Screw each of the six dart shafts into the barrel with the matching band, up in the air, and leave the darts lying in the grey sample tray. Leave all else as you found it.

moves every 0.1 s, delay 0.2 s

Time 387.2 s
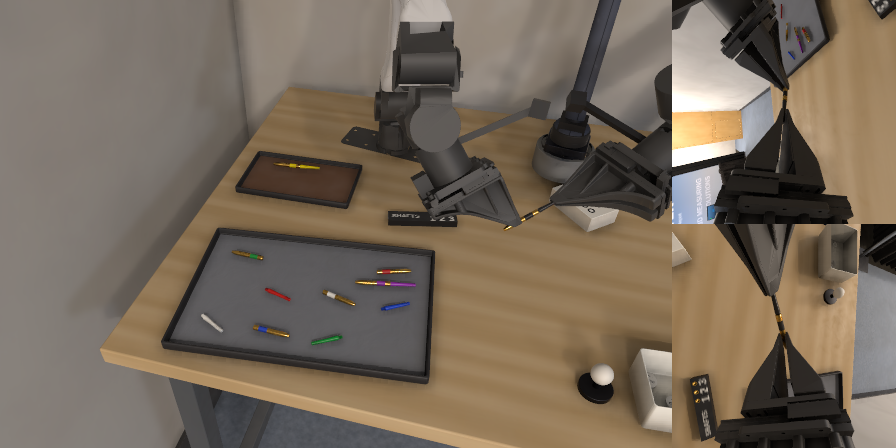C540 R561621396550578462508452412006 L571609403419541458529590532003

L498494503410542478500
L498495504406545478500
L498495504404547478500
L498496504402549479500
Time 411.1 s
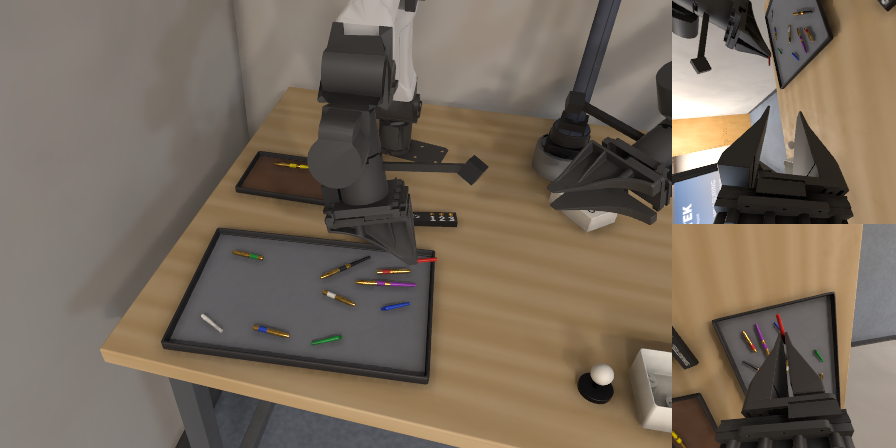C540 R529625383521595477495477403005 L571607403418539458530591528036

R584479529490484488500
R575480532492487490500
R559484529494490493500
R543488524496493495500
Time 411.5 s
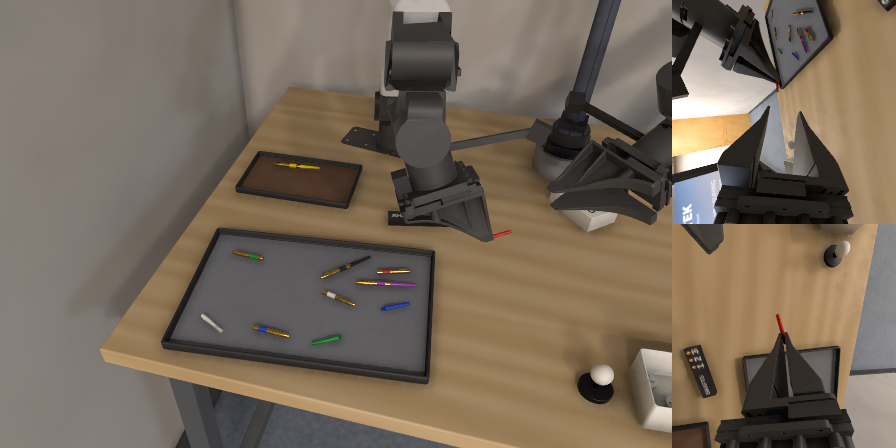C540 R553621390534590474510469406005 L571607403418539458530591528036

R527491515
hold
R507496503499500498500
hold
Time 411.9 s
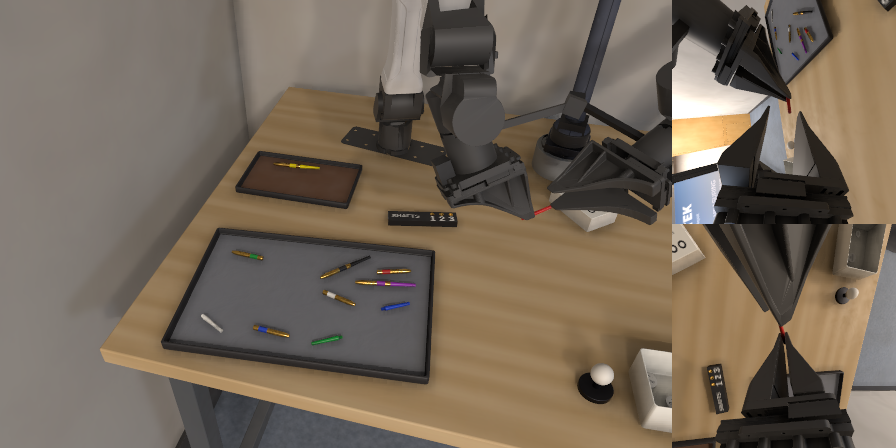C540 R565618397540588475517466408005 L571607403418539458530591528036

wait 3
R507493503499499496500 L504512496496501494500
R511489504500498493500 L504512494490501492490
R514486505500497491500 L504511493489502492500
R516484506500496489500 L504511494
R514485506
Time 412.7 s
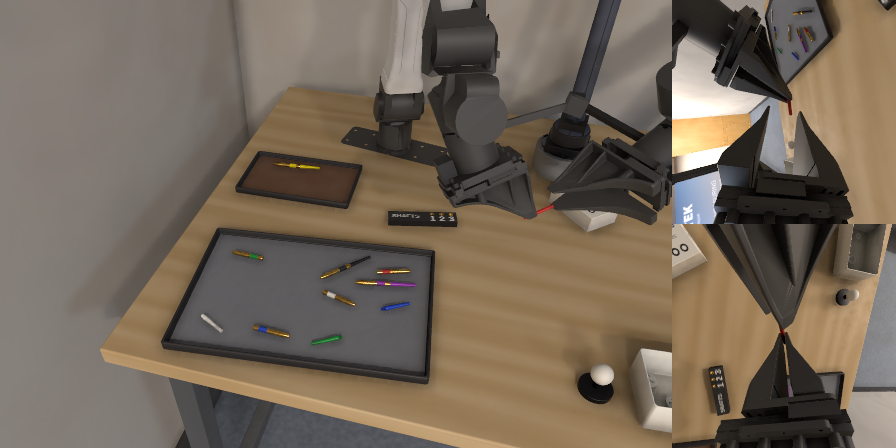C540 R566618397540588475517466407005 L571607402418539458530592527034

R512487505500497492500
hold
hold
L502507495498498497500
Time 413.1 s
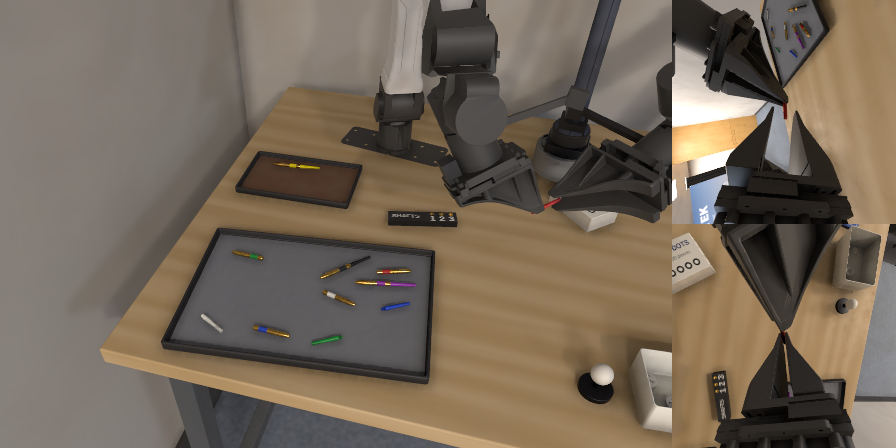C540 R568616398546585476517466408005 L571608402419539457534592519026

L502507495498498497474
hold
hold
hold
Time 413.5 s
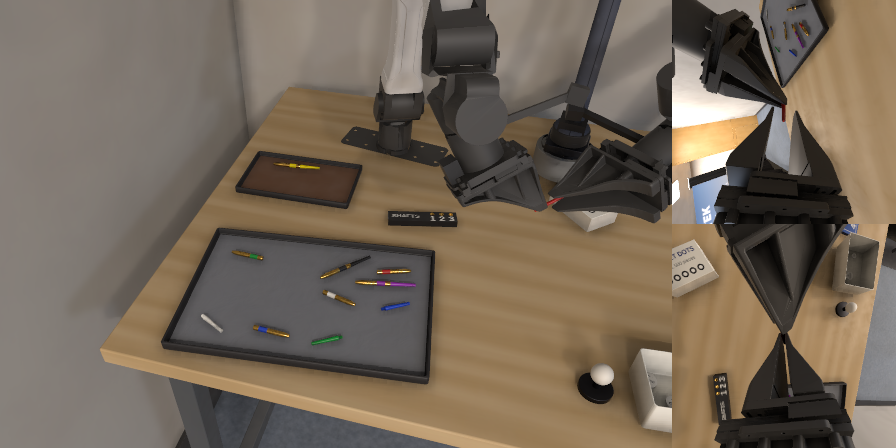C540 R569616399548585477516465408005 L571608402419539457535592518019

hold
hold
R504493502499499498517
hold
hold
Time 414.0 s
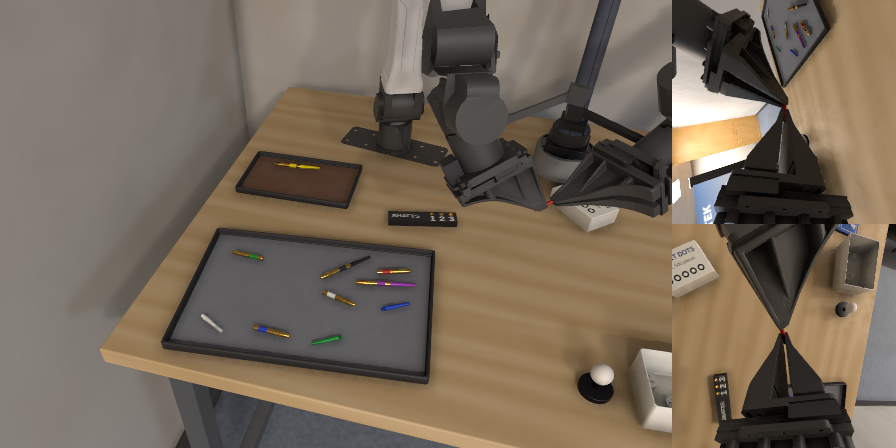C540 R569616399548585477516465408005 L571608402419539456534592518003

hold
R496497503501499501500
R481504505503498506500
R460512507507500515500
R436520509511502526500
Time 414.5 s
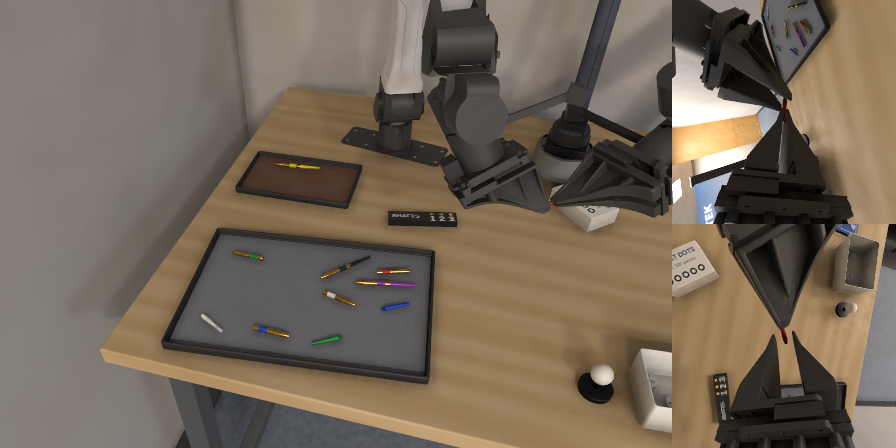C540 R569616399548585477516466408022 L571608402419539456534592518003

R414527507514506537500
R401534508518508547500
R397537508519508551500
R400536506518507552500
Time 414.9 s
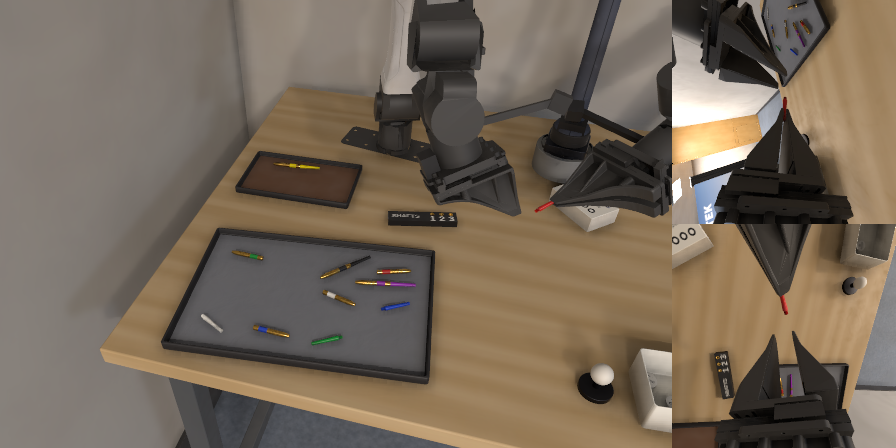C540 R559618399538590480518471406022 L571608402419539456534592518003

R409538503515506546500
R424544500512504537500
R443545500509503525500
R464541503508502514500
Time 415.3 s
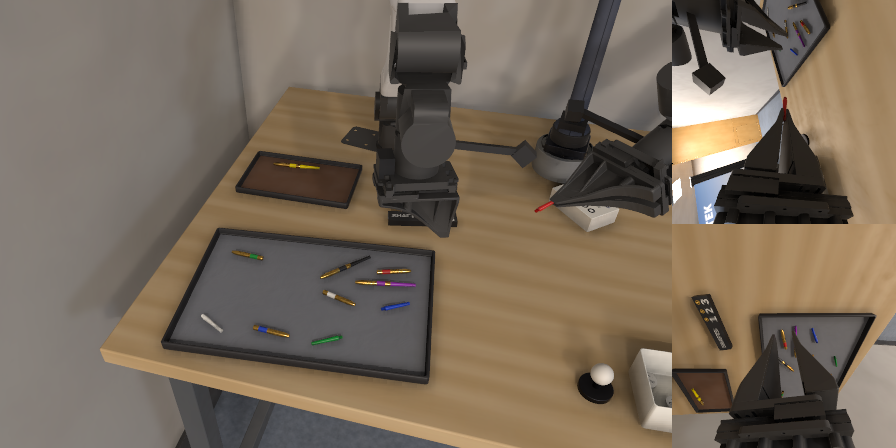C540 R537627399500600492517492402022 L571608402419539456534592518003

R481533504505501506500
R491524506504500502500
hold
hold
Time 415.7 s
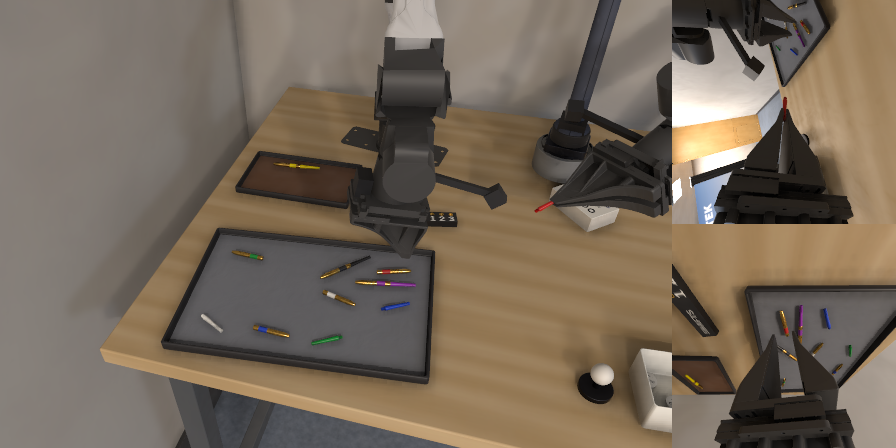C540 R525636400481598500515502401022 L571608402419539456534592518003

hold
hold
hold
hold
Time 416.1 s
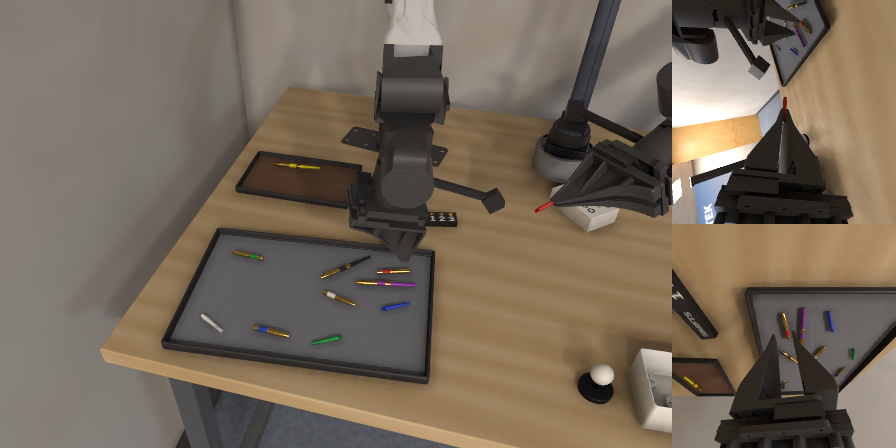C540 R524638400481598500515503401022 L571608402419539456534592518003

R498510499501499499500
R499513496499499498500
R498519493498499497500
R497526493498499497500
R496531495
R495533499500499497500
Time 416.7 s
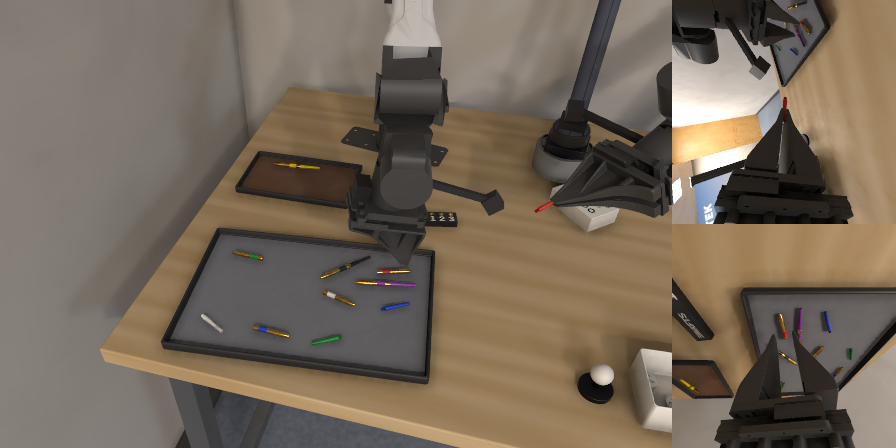C540 R524639399481598498515501401022 L571608402419539456534592518003

R496529503502499498500
R497523505503500498500
R498516505
hold
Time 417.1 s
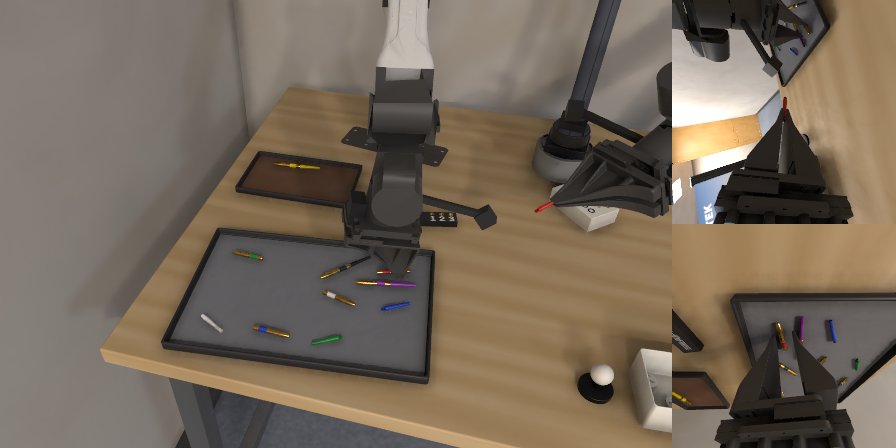C540 R523646399483598498515501401022 L571608402419539456534592518003

hold
R499511504502500499478
hold
hold
hold
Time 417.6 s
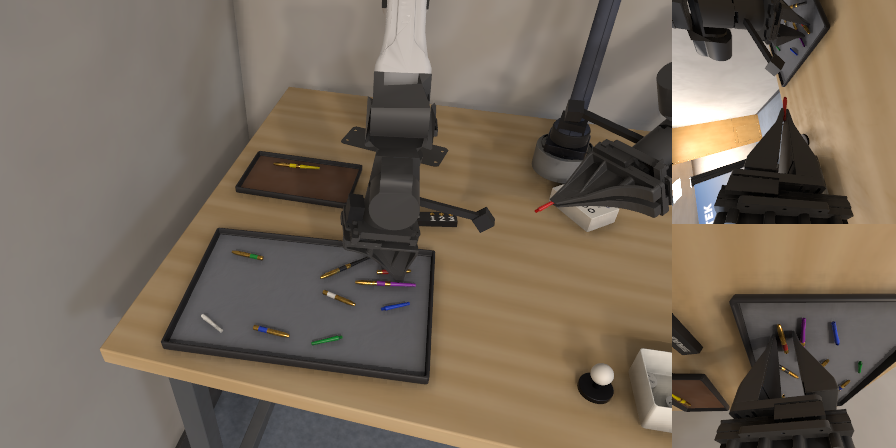C540 R523646400483599499515502401013 L571608402419539456534592518003

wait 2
R502497503502500499500
R505483506502497499500
R511468511504488496500
R518455516505475493500
R523449515503454489500
R527450514500434485500
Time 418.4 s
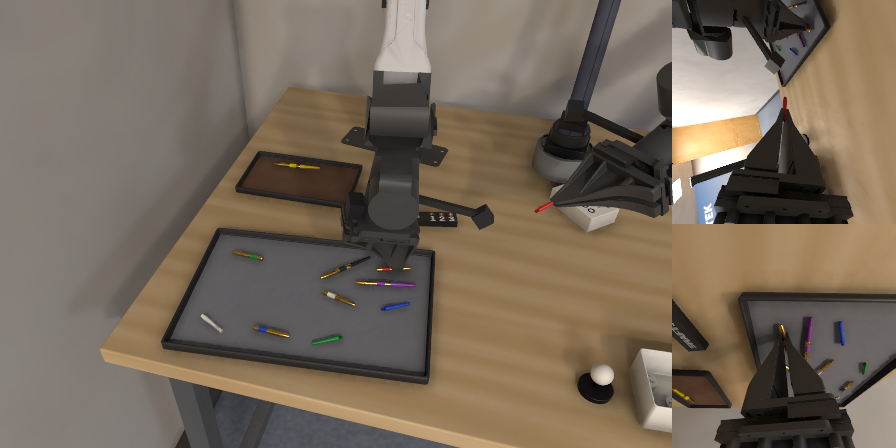C540 R523646401483599501516504401006 L571608402419539456534592518003

R527459515498422483500
R524469515498416483500
R520476513496414484500
R517478509493415485500
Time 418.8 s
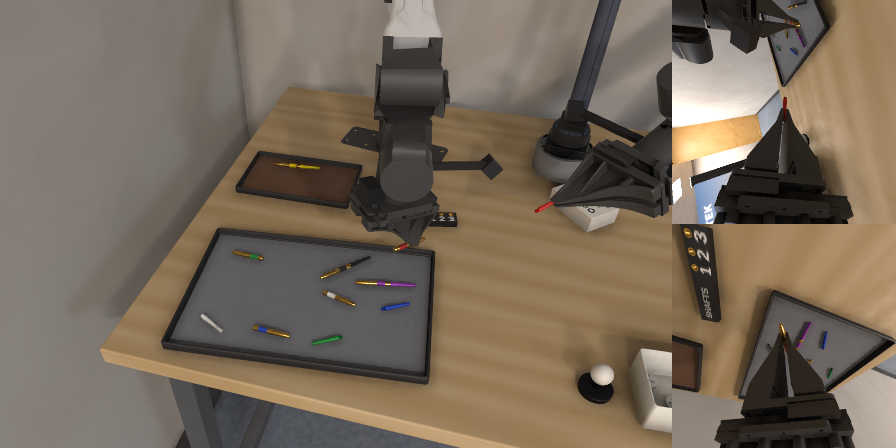C540 R529634404493600498557502418006 L571608402419539456535592518003

R514479504490416485500
R512481499487417485500
R512482494485417485500
R512483490482418485500
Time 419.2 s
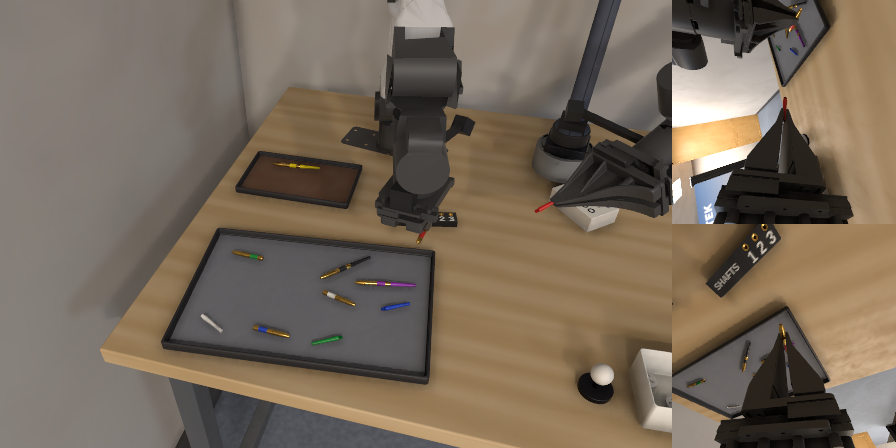C540 R532631406506600497593493463006 L571608402419539456535592518003

R514484485479418486500
R516485481477419486500
R519485477474420486500
R523485473471421486500
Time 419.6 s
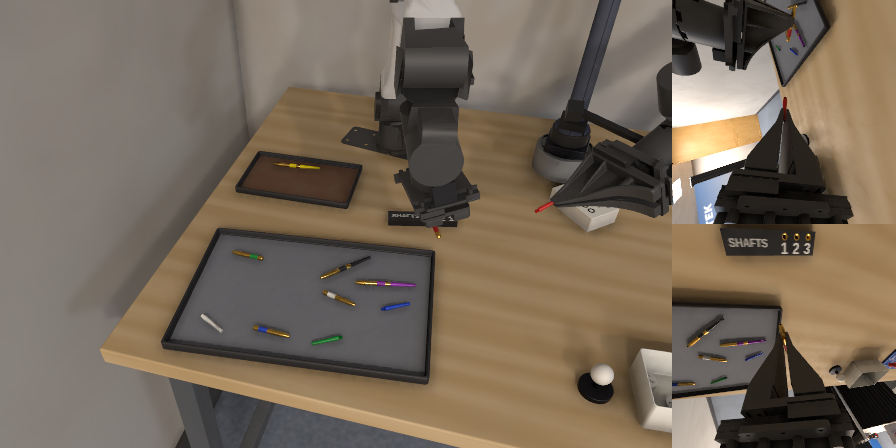C540 R535629405520598495595481527006 L571608402419539456535592518003

R527484470468422486500
R533483468466423486500
R539479469464425486500
R545475471463428486500
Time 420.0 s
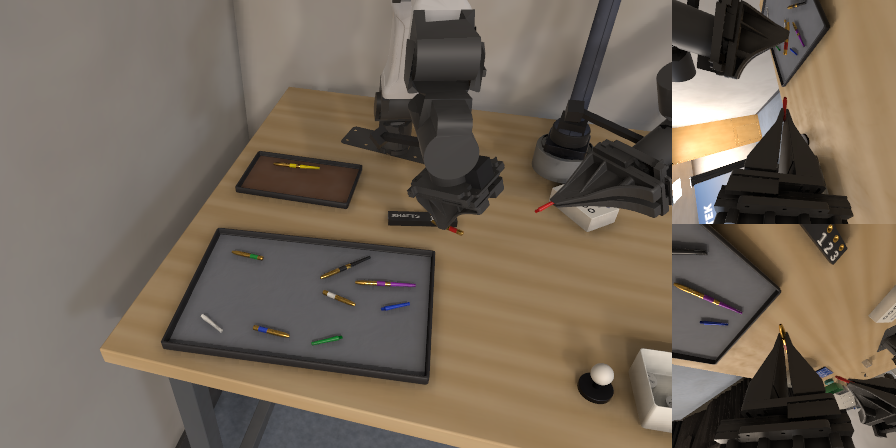C540 R539627400536593494552485584006 L571608402419539456535592518003

R550473477466435487500
R552472485470445488500
R547474494478460491500
R538476501486475494500
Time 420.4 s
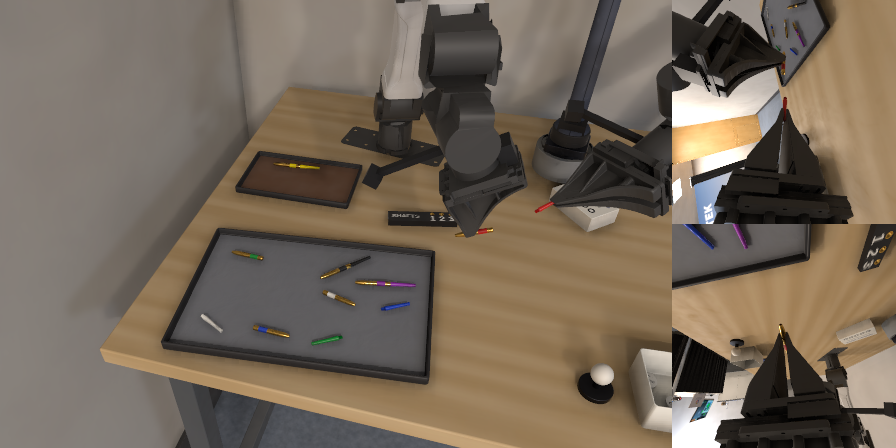C540 R546624394547588495504504600006 L571608402419539456535592518003

R526478503491487496500
R516481502
hold
hold
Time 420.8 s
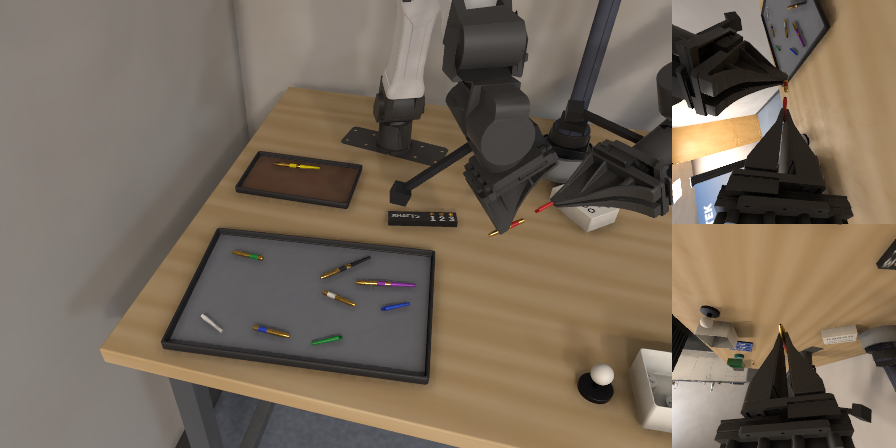C540 R557621393553585498474518595006 L571608402419539456535592518003

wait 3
R507487500497499497500 L502506497500498498500
R509487500498499495500
R511486500498498494500 L502505497501498499500
R513486500498498493500
R512486500498498493500 L502505497502498499500
hold
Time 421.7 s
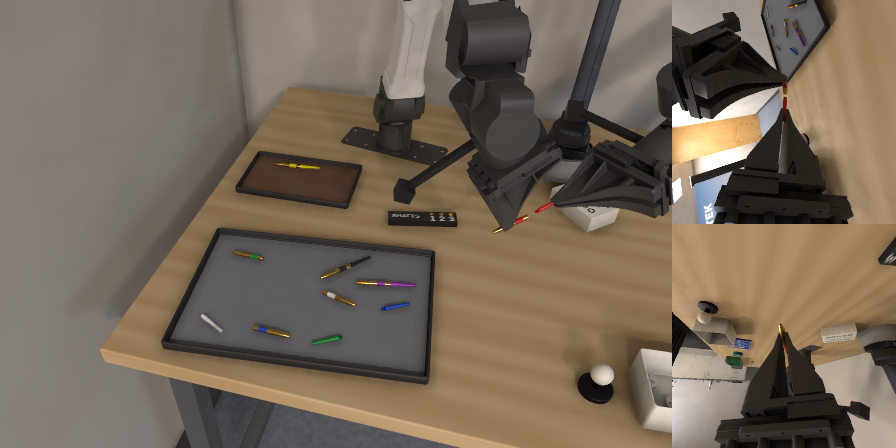C540 R559620394554584498473519594006 L571608401419539456534592518003

R508488499
L502505498501498499500
hold
hold
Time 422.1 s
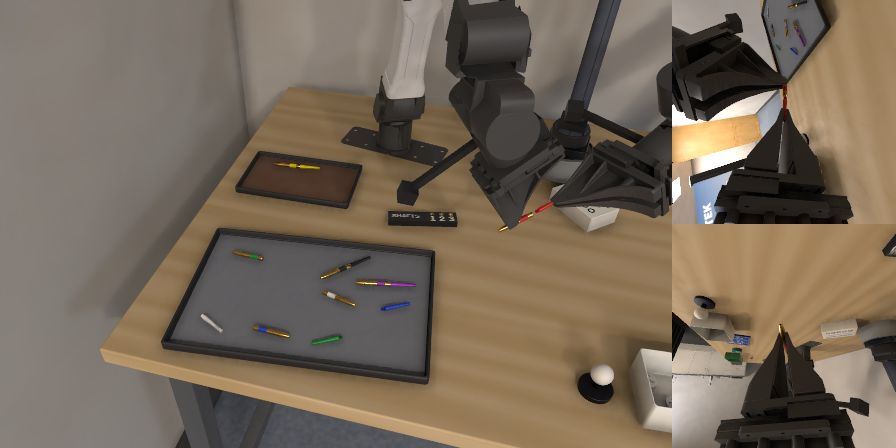C540 R560620394557582499473519594006 L571608401419539456534592519003

hold
R507488499498499496500
R509488500498499495500
R511487500498498494500
R513486500498498493500
hold
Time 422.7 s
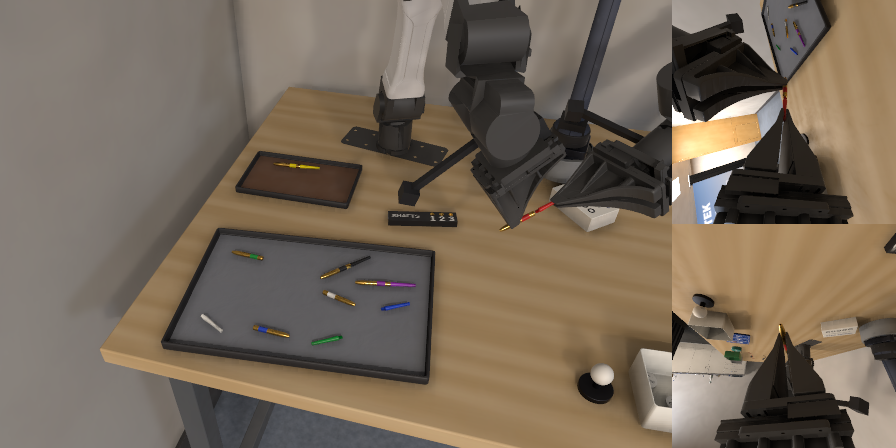C540 R560620394558582499474520594006 L571608401419539456534592519003

hold
R510487500498499494500
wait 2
L500503499481508494500
L499501501462518488500
L498500502443527483500
L498499502429534479500
